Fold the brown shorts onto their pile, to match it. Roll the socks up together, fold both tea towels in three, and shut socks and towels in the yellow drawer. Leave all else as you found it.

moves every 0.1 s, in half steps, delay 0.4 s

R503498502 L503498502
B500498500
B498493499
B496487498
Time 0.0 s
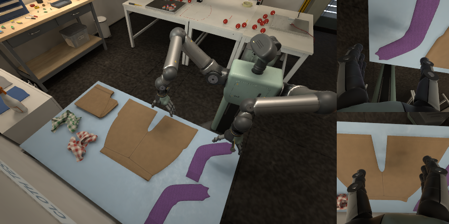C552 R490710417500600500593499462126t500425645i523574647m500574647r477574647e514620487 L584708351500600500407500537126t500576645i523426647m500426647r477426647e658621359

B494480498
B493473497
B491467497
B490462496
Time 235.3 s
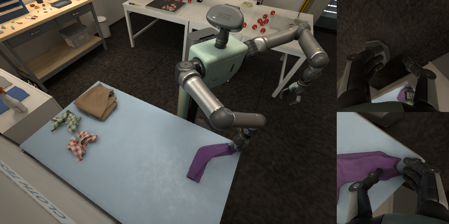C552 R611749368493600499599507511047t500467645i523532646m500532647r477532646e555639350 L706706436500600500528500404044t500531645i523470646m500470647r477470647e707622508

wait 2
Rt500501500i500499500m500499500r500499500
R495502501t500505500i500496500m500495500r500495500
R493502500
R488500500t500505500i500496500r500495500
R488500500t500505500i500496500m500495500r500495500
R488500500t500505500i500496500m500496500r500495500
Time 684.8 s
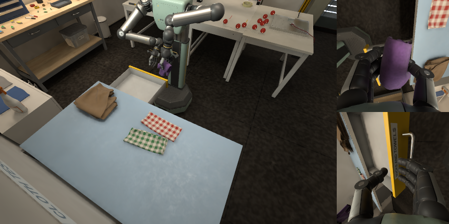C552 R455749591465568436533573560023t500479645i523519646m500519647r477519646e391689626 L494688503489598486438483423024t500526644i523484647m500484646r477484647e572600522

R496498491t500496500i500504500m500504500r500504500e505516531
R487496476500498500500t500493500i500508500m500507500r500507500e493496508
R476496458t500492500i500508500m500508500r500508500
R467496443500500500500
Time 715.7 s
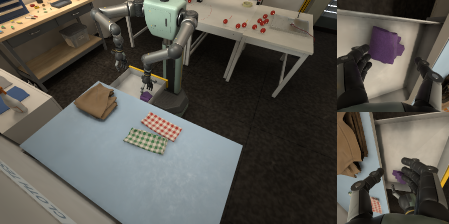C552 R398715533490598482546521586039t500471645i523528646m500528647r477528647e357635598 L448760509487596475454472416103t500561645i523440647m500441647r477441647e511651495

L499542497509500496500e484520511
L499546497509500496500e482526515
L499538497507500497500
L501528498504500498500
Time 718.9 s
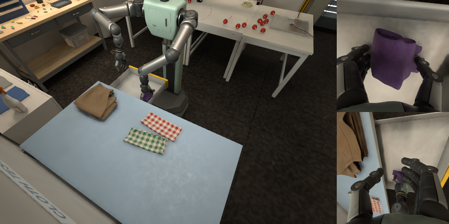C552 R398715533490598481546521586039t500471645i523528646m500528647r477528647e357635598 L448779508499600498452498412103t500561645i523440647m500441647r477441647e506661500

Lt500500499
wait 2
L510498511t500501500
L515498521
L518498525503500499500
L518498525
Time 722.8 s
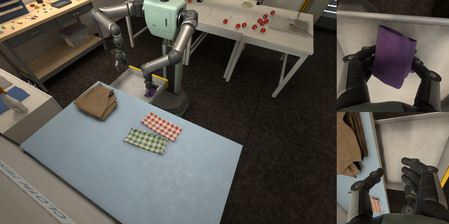C552 R398715533490598481546521586039t500471645i523528646m500528647r477528647e357635598 L458777523507599512452514413063t500544645i523463647m500463647r477463647e510663498

L498496492514500492500i500509499m500509499
L497494493516500493500t500493499i500507499m500507499r500506499
L498494492516500493500t500497500i500505500m500505500r500505500
L498496492515500490500t500500501
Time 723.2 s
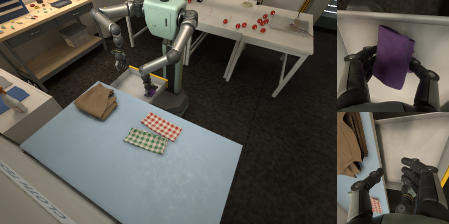C552 R398715533490598482546521586039t500471645i523528646m500528647r477528647e357635598 L457777522511598519453522414052t500538645i523469646m500469646r477469646e507663500

L499496495515500490500
L499494497514500492500m500502500
L500494500509500496500i500501500
hold
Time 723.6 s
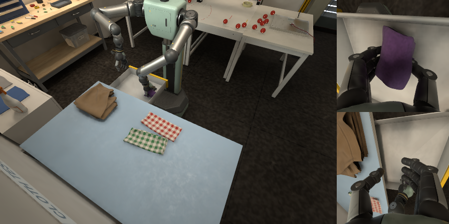C552 R398715533490598482546521586039t500471645i523528646m500528647r477528647e357635598 L456776520516594531455535418037t500531644i523477646m500476646r477477646e502664503

Lt500501500
hold
hold
hold
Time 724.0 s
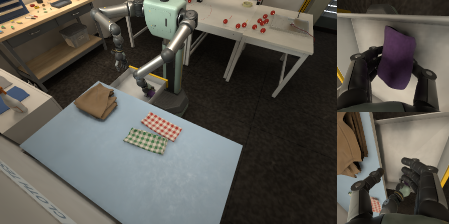C552 R398716533490598482546521586039t500471645i523528646m500528647r477528647e357635598 L456775519521590539457544421036t500532645i523478646m500478646r477479646e498664505

L500496493488500504500t500501500i500499501m500499501r500498501
L497490486478500510500t500508501i500489502m500489502r500489502
L496488488482500510500t500516500i500477501m500477501r500476501
L496490491489500507500t500519500i500474500m500474500r500474500
L496496491i500479499m500480499r500479499
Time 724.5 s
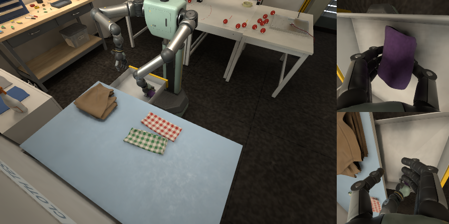C552 R397716533490598481546521586039t500471645i523528646m500528647r477528647e357635598 L456775519520591535456540420037t500533645i523478646m500478646r477478646e499664504

L495498490496500502500r500489499
L496498491
L496496491499500502500
L496496491496500502500
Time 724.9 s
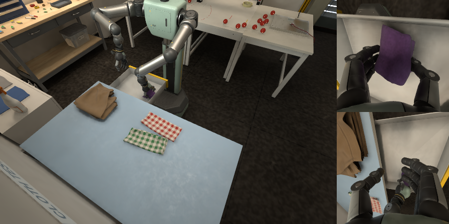C552 R398715533490598481546521586039t500471645i523528646m500528647r477528647e357635598 L454774516515595526454530416074t500547645i523456647m500456648r477456647e503661501

L496496491492500505500
L497498489493500503500
L496498488496500502500
L496498491495500504500
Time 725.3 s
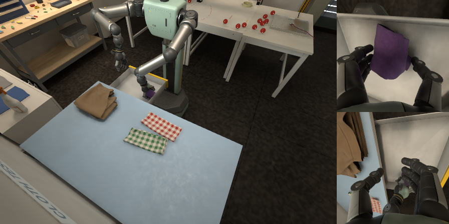C552 R398716533490598482546521586039t500471645i523528646m500528647r477528647e357635598 L453774514514596525454528416086t500553645i523449647m500449647r477449647e502661501

L496496491493500503500
L496496491495500501500
L496496491496500502500
L496496491
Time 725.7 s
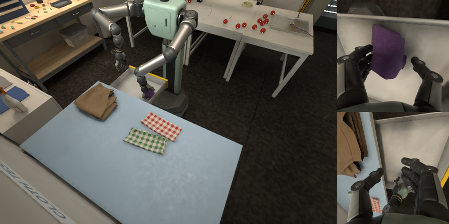C552 R398715533490598481546521586039t500471645i523528646m500528647r477528647e357635598 L452773511512597521453524415086t500553645i523448647m500449647r477449647e503660501

L498496492499500502500
hold
hold
hold
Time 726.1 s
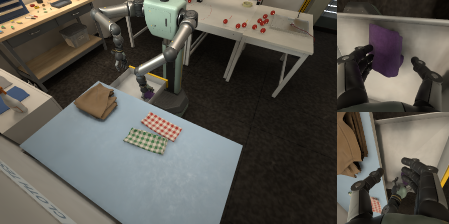C552 R398715533490598481546521586039t500471645i523528646m500528647r477528647e357635598 L450773508510598517453520414086t500553645i523448647m500449647r477449647e503659500

hold
L499496495496500502500
L495492490493500503500
L494490487493500503500e498486499
L495488490492500505500
L498474492491500507500
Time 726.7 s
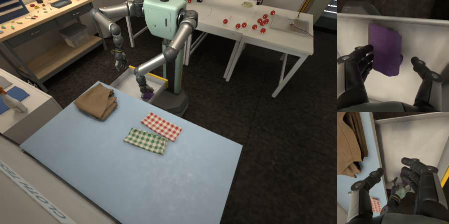C552 R398715533490598481546521586039t500471645i523528646m500528647r477528647e357635598 L450773508509598517453519414086t500553645i523448647m500449647r477449647e503659500

L502460497489500507500
L501452498487500506500
L501454498490500505500
L500472500493500503500
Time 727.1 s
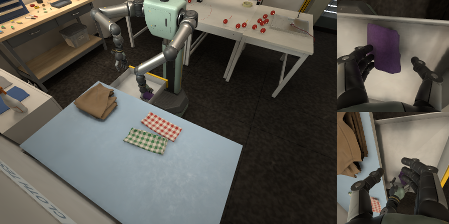C552 R398716533490598482546521586039t500471645i523528646m500528647r477528647e357635598 L448770505506599511452513413086t500553645i523448647m500449647r477449647e504655499

hold
L502498501
hold
hold
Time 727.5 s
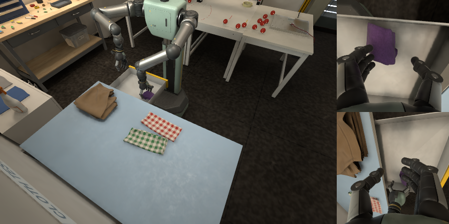C552 R398715533490598481546521586039t500471645i523528646m500528647r477528647e357635598 L448761504502600503452503412086t500553645i523448647m500449647r477449647e508650496

hold
R509500485t500498499i500502500m500502499r500502500e507492481 L502482501498500503500t500494500i500503500m500502500r500503500
R515504467t500497500i500503500m500503500r500503500 L502464501495500504500t500491500i500506500m500506500r500506500
R523508451503500499500 L502448497492500505500t500488500i500509500m500509500r500509500
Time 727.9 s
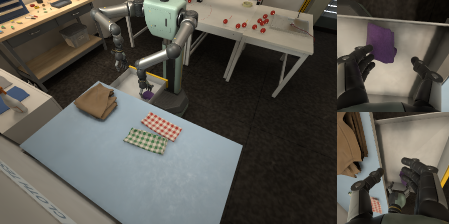C552 R398715533490598482546521586039t500471645i523528646m500528647r477528647e357635598 L448761504502600503452503412086t500553645i523448647m500449647r477449647e508650496

R527510444 L503440495490500505500t500491500i500511500m500511500r500511500
R525508447501502498500t500499500e538440441 L500436493490500505500i500512500m500512500r500512500e510478492
R521508454e538426448 L500440493492500505500t500496500i500512500m500512500r500512500e511462493
R515502460e535460458 L504444486495500504500t500495500i500505500m500505500r500505500
